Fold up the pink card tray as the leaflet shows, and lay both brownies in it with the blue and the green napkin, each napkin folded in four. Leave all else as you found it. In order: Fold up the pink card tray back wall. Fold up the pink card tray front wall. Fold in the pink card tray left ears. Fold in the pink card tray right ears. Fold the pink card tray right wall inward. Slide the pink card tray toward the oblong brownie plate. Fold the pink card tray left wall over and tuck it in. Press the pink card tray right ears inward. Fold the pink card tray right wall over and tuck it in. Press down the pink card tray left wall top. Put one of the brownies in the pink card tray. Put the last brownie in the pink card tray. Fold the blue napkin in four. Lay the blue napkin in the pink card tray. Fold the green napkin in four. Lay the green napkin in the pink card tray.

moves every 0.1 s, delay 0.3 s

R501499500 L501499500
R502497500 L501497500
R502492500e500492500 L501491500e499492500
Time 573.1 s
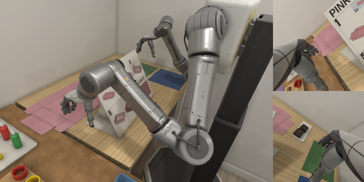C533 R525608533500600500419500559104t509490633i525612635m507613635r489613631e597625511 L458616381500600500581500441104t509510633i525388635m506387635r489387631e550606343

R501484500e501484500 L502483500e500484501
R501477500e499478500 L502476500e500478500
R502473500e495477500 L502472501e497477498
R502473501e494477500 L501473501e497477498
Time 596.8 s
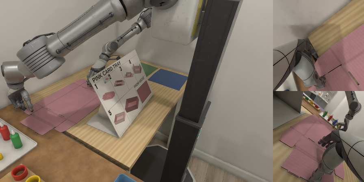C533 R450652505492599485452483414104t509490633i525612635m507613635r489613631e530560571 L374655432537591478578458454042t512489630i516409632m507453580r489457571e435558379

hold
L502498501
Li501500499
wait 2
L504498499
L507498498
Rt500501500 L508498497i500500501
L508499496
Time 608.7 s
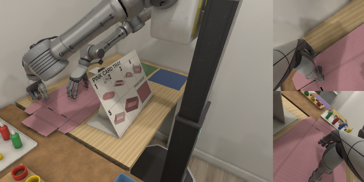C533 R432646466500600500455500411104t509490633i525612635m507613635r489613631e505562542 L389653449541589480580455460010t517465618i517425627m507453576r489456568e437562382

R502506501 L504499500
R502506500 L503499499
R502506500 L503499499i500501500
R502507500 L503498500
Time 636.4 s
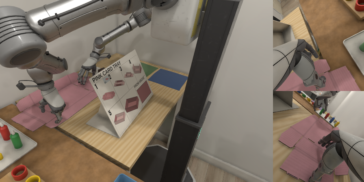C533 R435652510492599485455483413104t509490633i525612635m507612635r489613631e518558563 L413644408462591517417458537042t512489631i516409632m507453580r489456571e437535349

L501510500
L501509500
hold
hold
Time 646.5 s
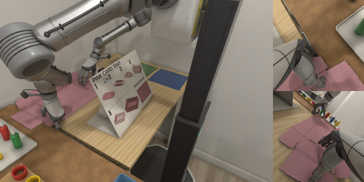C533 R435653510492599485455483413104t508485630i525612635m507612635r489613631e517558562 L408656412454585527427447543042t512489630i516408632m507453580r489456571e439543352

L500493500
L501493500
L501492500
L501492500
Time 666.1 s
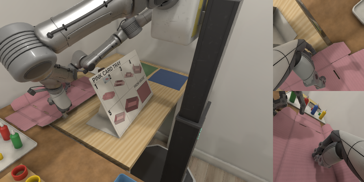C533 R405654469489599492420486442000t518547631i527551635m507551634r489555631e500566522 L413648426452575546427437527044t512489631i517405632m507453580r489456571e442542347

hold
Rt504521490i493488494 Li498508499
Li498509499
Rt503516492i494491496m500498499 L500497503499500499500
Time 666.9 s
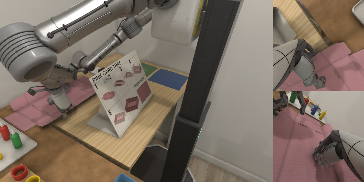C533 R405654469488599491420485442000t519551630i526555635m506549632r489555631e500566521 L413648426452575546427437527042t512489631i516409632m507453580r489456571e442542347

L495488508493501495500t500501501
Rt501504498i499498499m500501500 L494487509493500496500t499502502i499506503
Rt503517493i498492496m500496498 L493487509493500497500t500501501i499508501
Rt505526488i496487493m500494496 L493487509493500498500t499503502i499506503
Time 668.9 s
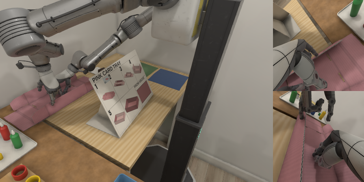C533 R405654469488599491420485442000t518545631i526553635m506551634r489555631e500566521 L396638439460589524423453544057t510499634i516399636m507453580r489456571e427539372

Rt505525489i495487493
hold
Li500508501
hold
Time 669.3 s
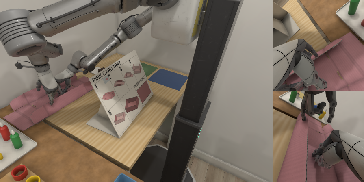C533 R404654469488599492420485442000t518548631i528551635m506551633r489555631e500566521 L395639439460588524424453545057t510499634i516399635m507453580r489456571e426540373

Rt504520490
Rt502521490i492486493
Rt502521490
Rt502521490 Li500506501
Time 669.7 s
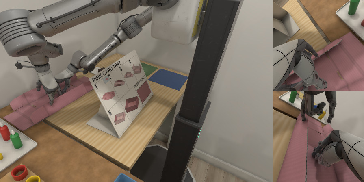C533 R404654469488599491420485442000t519552630i529552635m506550633r489555631e500566521 L395639440460588524424453545057t510499634i516400635m507453580r489456571e426540373

Rt503516492i498482493m499497499 Li500503501
Rt502508495i500487495m499500500 Li500502501
Rt500498499i500492497m500502501 Li500501500
Rt498492502i498498500m501503502 Li500500499
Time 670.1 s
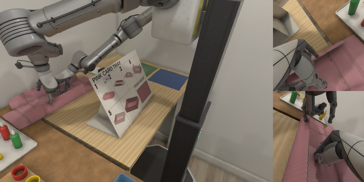C533 R405654469488599491420485442000t519552631i523559636m506550633r489555631e500566521 L395638440459588524424453545055t510499634i516404636m507453580r489456571e426540373

Rt499493501 Li500499500
Rt499494501i500499500 L501501501i500499500
Rm500503501 Li500499500
hold
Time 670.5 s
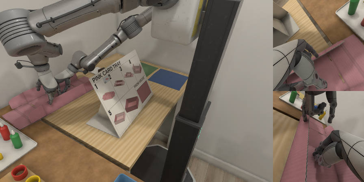C533 R405654469488599491420485442000t518548631i526556636m506551634r489555631e500566521 L394638440460588524424453545055t510499634i516402636m507453580r489456571e426540373

L501500501i499500500
R504507501 L501500503
R505508501t502510497i498493497m500499500 L501499504
Rt504522491i496486494m500495498 L502499505500500500500
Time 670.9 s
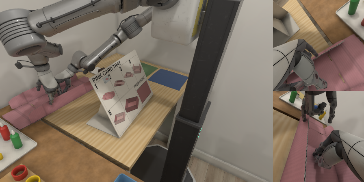C533 R404654469488599491420485442000t518545631i526555636m506552634r489555631e500566521 L394639440460588524424453545057t510499634i517400635m507453580r489456571e426540374

Rt505525488i496483491m499494496 L501500506
R505508502t505523489 L499502508
Ri498482491m500495497 L497504509
Rt505523489 L496506509i499504500
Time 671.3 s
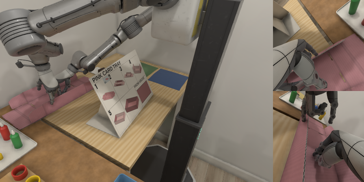C533 R404654469488599491420485442000t518548630i526555636m506552634r489555631e500566521 L395638441460588524424453545058t510499634i516397635m507453580r489456571e426540374

Ri502479491 L497505507i499505501
hold
Rt503516492i497482492m500498499 Li499505501
Rt502508496i498487495m499500500 Li499506500
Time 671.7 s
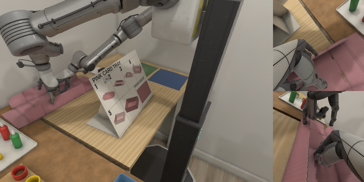C533 R404654470488599491420485442000t519551630i524558636m506549632r489555631e500566521 L394640444460589523424454545058t510499634i516397635m507453580r489456571e426541377

Rt500500499i498493498m500502502
Rt499493502i497499500m500504502
Rt499494502i499500500
Rt499495501
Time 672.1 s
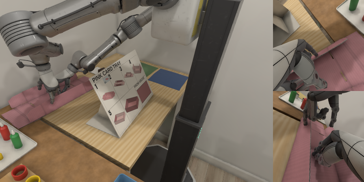C533 R404654469488599491420485442000t519551630i527555636m506550633r489555631e500566521 L394640444460589524424454545057t510499634i516398635m507453580r489456571e426541378

Li500505501
hold
hold
Rt502511496i498493497m500497499 Li499506501
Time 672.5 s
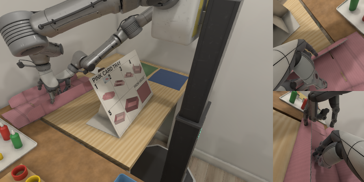C533 R405654469488599491420485442000t518546631i526556636m506553634r489555631e500566521 L394640444460589524424454545057t510499634i516398635m507453580r489456571e426542378

Rt504522491i496486494m500494497
Rt505525488i495483492m500493496
Rt505523489
hold
Rt504521490
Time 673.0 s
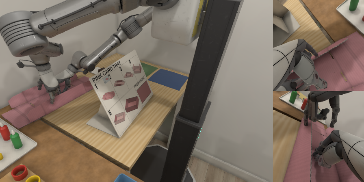C533 R404654469488599491420485442000t519549630i526555636m506551634r489555631e500566521 L394640444460589524424454545057t510499634i516398635m507453580r489456571e426542378

Ri492486493 Li499506501
Rt502521490i492486493
Rt502512495i493490496m499497499
Rt501503498i495494498m499500500 Li500506501
Rt499495501i497499500m500502501 L501497500500500500500
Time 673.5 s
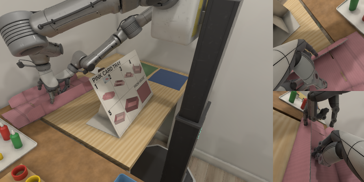C533 R404654469488599491420485442000t519553630i529553635m507551633r489555631e500566521 L394640444460589524424454545057t510499634i516399635m507453580r489456571e426541378

Rt499493501i499499500m500503501 L502491497499501498500
Rt499494501i499500500 L506490493499501497500
Rt499495501 L512494490
Rt499496501 L517501488i500505500
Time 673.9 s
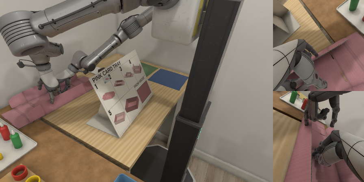C533 R405654469488599491420485442000t519550631i527555636m506551634r489555631e500566521 L394639444460589523424454545057t510499634i516399636m507453580r489456571e426541378

L519505488
Ri500502501 L518509488i500502500
Rt502510496i498494498m500497499 L517513490i500499500
Rt504521490i497488494m500494497 L512512492i500496500
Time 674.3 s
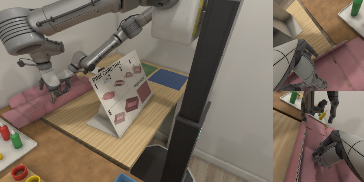C533 R405654469488599491420485442000t518546631i526554635m506553634r489555631e500566521 L399637440463590523423456546055t510499634i516402636m507453580r489456571e426539373

Rt505525488i495485492m500493496 Li500496499
Rt505523489 L502501499i500497499
Rt504521490i493486493
Ri494484493
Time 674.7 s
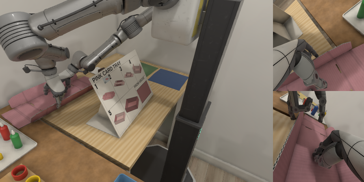C533 R405654469488599491420485442000t518548630i527554635m506552634r489555631e500566521 L405642436463590523423456546055t510499634i516402636m507453580r489456571e428541369

Ri495483492
hold
Rt504517492i499483493m499497499 L498501501
Rt502510495i505487495m499500500
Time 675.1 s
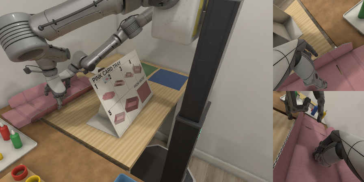C533 R405654469488599491420485442000t519552630i526556636m506550633r489555631e500566521 L406642435463590523423456546057t510499634i516400635m507453580r489456571e429541369

Rt500501499i504492497m500502501
Rt499492502i499497500m501503502
Ri499498500
R506507501 L501498497499500500500
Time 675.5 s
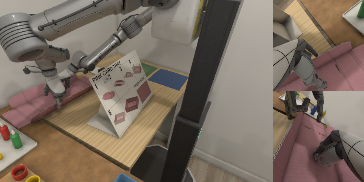C533 R404654469488599491420485442000t519551630i526558636m505550633r489555631e500566521 L405643436463590523423456546057t510499634i516399635m507453580r489456571e429541369

R505500501 L498494489498500497500
R505494500501499499500 L495489480496499494500
R507493496502497498500e493490506 L495486475496499492500
R510494491502494498500 L496484474496499492500
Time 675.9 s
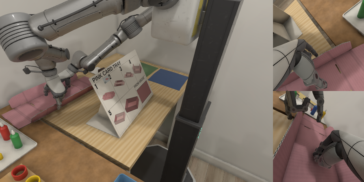C533 R404654469488599491420485442000t518546631i525557636m506552634r489555631e500566521 L405642435463590523423456547057t510499634i516399635m507453580r489456571e429541369

R511496490502493497500 L496485474496499493500
R511497491502494497500m500501500 L496487477495499494500
R508497495502496498500i500498499 L498492486497500496500
R505498498t500499500 L500497496499500498500
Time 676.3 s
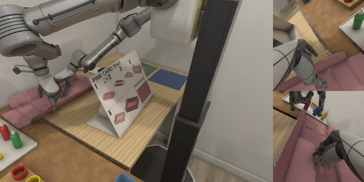C533 R406653468490599493421488440000t518545632i525557636m506552635r489555631e499564524 L403638427471594518419466548057t510499634i516399635m507453580r489456571e428535365

hold
hold
Ri499498499
Rt500500501i499498500 L501499500
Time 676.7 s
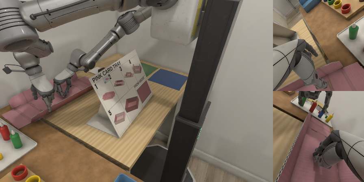C533 R409652465494600495426492434000t518544632i526556636m506553635r489555631e496560524 L401634418478597514417474549057t510499634i516399635m507453580r489456571e428532363

R503498500 L502499500
R504498500 L503498500
Rt500501500i499497499
hold
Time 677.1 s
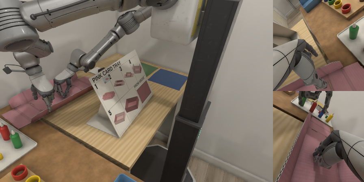C533 R409652465494600495426492434000t518544632i525556636m506553635r489555631e496560524 L402634419478597513416474548057t510499634i516399635m507453580r489456571e427532364

hold
hold
Re492490497
Re487483497
Re487482496
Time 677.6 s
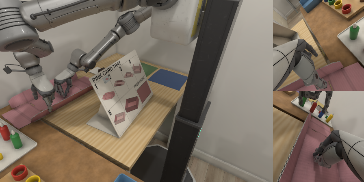C533 R409652465494600495426492434000t518544632i525555636m506553635r489555631e497561525 L402634419478597513416474548057t510499634i516399635m507453580r489456571e428532363

Re489485495
Re491488495
Re492491495
hold
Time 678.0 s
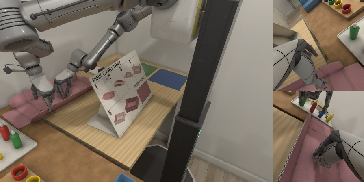C533 R409652465494600495426492434000t518544632i525555636m506553635r489555631e493556525 L402634419478597513416474548057t510499634i516399635m507453580r489456571e428532363

hold
hold
hold
hold
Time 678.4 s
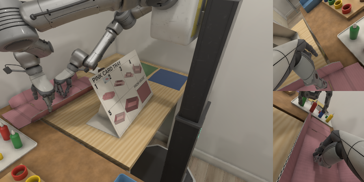C533 R409652465494600495426492434000t518544632i525555636m506553635r489555631e491553524 L402634419478597513416474548057t510499634i516399635m507453580r489456571e428532363

Re502503497
Ri499497499e505508499
R503499500e507511499
Re508513498
Re508513496
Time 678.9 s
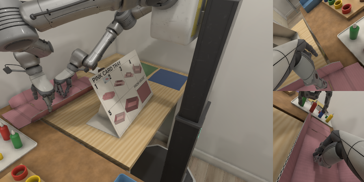C533 R409652465494600494426492434000t518544632i525555636m506553635r489555631e492554524 L402634419478597513416474548057t510499634i516399635m507453580r489456571e428532363

R503499492500498500500 L503501496
R503499483501495500500e494497481 L505502491
R502498477501493500500t500502500e491495475 L507503488
R502499477501493499500e492496472 L507502487
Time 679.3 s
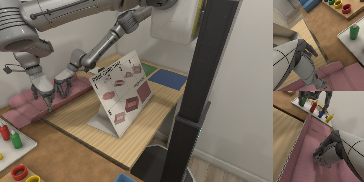C533 R409652465494600494426492433000t518544632i524555636m506553635r489555631e496559525 L402634419478597513416474548057t510499634i516399635m507453580r489456571e428532363

R503499477502493499500e492495470 L506502488
R504498478502493499500e494495470 L506502489
R509498484501495499500e499500486 L506503489
R515498491e503505505 L507502489
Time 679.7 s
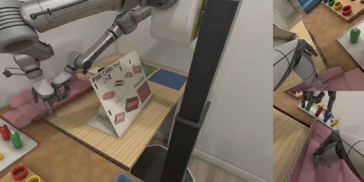C533 R409653456496600495433493426000t518545633i524555636m506553635r489555631e493558516 L404636413478597513416474548057t510499634i516399635m507453580r489456571e429531360

R519498496e506507515 L507502489
R519497496 L506502490
R519498495t500501500 L504501493
R519499493
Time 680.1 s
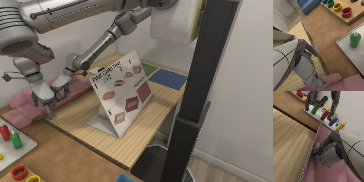C533 R412653450497600496437495423000t518545633i524556636m506553635r489555631e493558512 L406637409478597513416474548057t510499634i516399635m507453580r489456571e431531357

R519499494
R518499494i500497499
R512499497t500501499
hold
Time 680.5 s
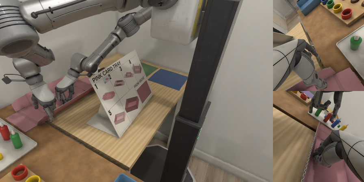C533 R419652447497600496437495423000t518545633i524555636m506553635r489555631e496562518 L407638406478597513416474548057t510499634i516399635m507453580r489456571e432530355

hold
hold
hold
L502499500
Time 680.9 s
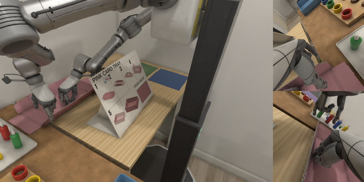C533 R423652446497600496437495423000t518544633i525555636m506553635r489555631e499565521 L407638406478597513416474548057t510499634i516399635m507453580r489456571e432530355

hold
R502499501
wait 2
Ri499497499
hold
R500499506 L500501501
R496499519500499500500 L498505502500499500500
R493499530 L497508503500497500500
R491499534500499500500 L496510504500497500500
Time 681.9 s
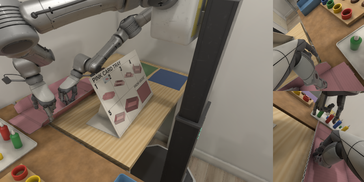C533 R423652446497600496437495423000t518544633i525555636m506553635r489555631e499565521 L407638406478597513416474548057t510499634i516399635m507453580r489456571e432530355

R492499533500498500500 L496510504500497500500
R492498533e487479509 L496510503500497501500
R494500526500499500500 L496510503500497501500
R498505514 L496509502500497500500
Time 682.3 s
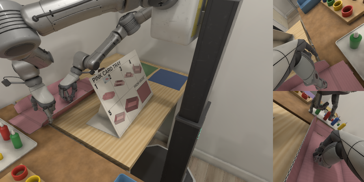C533 R420653456497600496438495422000t518544633i525555636m506553635r489555631e497561526 L405642407478597513415474546057t510499634i516399635m507453580r489456571e431533357

R502506503 L493505503500496500500
L486496504500493501500
R504504501t502512497i498493497m500497499 L480489505499490500500
Rt502523491i497486493m500494497 L479487508499488499500
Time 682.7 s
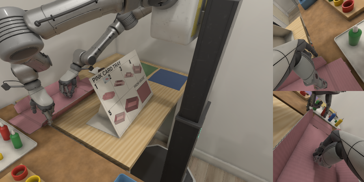C533 R416654467497600495439494421000t518544633i525554636m506553635r489555631e494555528 L403646408477597512413474542057t510499634i516399635m507453580r489456571e431537360

Rt503529487i496483491m499492496 L482488511499486498500
Rt503528487i496482491m499493496 L485489512499485496500i501500501
Rt503526487 L489491513499484495500
Rt502524487i494483491 L493492515500483496500
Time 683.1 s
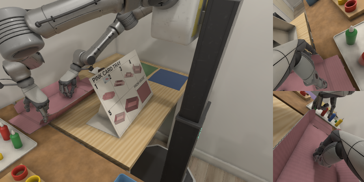C533 R416654467497600495439494421000t518546633i524555636m506552634r489555631e494555528 L396644410476597508408475531057t510499634i516399635m507453580r489456571e429537364

Rt502524487 L496493514500483495500
Rt502524487 L499496514500484494500i499502500
Rt502523488 L501497513500484493500e496504516
Rt504520489i495483492m500497498 L504499513501483493500
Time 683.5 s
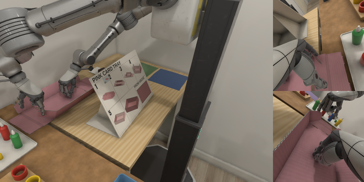C533 R416654467497600495439494421000t519550632i526555636m506549633r489555631e494555528 L390640415481598502402481508058t510499634i517398636m507453580r489456571e427538370

Rt502512494i496488496m501500500 L506500511501483493500
Rt501503498i499493498m501502501 L509502509502484493500
Rt499495500i501498499m500505502 L511502508502484494500i499499499
Rt499495500i500499500 L512504507502484494500
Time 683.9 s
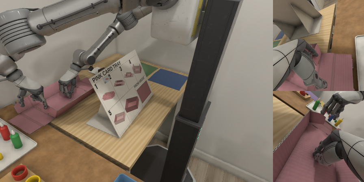C533 R416654467497600495439494421000t519550632i525556635m506549632r489555631e494555528 L391639421491600499402491484057t510499634i517400636m507453580r489456571e426540375

Rm500504502 L512504505503487494500i499498499
L511503503503490496500
Ri501501500 L508501502501493498500i500498500
Li500498500
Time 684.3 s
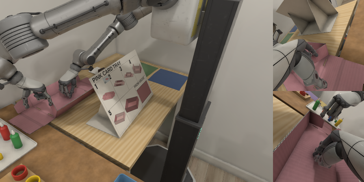C533 R416654467497600495439494421000t518545632i525555635m506551633r489555631e494555528 L395641424500600500408500462056t510499634i516400635m507453580r489456571e427542374

hold
Rt500501500
L500497497500497501500
L498492490498491503500
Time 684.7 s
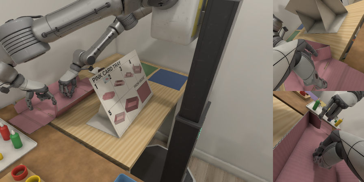C533 R416654467497600495439494421000t517543632i525554636m506553635r489555631e494555528 L398642425505600502412505452057t510499634i516399635m507453580r489456571e429544372

Rt500501500 L496488483497486504500i501499500e504484476
Ri499500500 L495487481497483505500e504482474
Rt500501500 L491487482497483505500
L482486482497484504500i500501500
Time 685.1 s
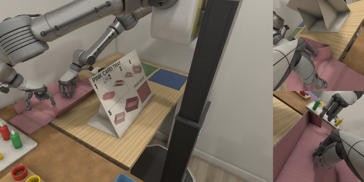C533 R416654467497600495439494421000t518543632i526554635m506554635r489555631e494555528 L397641423503600501415503447057t510499634i516399635m507453580r489456571e429542369

R504504501 L475485483497485503500
L472485483496484503500
L477488486497487503500
Rt502511497i499494498m500497499 L489493493
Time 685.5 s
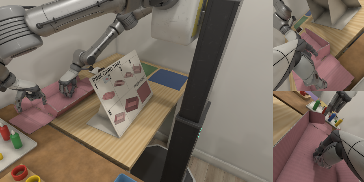C533 R416654467497600495439494421000t518543632i525554635m506554635r489555631e494555528 L391635414496600496432494427057t510499634i517399635m507453580r489456571e431535359

Rt505523491i497488494m500494497
Rt506528487i496484492m500492496 L501499500500500500500
hold
Ri496483492
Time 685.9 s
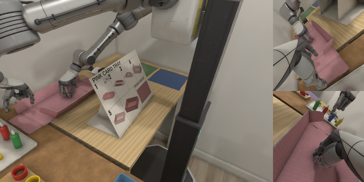C533 R416654467497600495439494421000t518545632i525554635m506553635r489555631e494555528 L383631409494599492444490418057t510499634i517399635m507453580r489456571e431532357

Rt503526488 L498499503499497500500
Rt503526487 L492500507499490500500
Rt503526487i497482491 L486502510498485501500
Rt504518491i498485493m498496497 L484502511498483501500e494502511
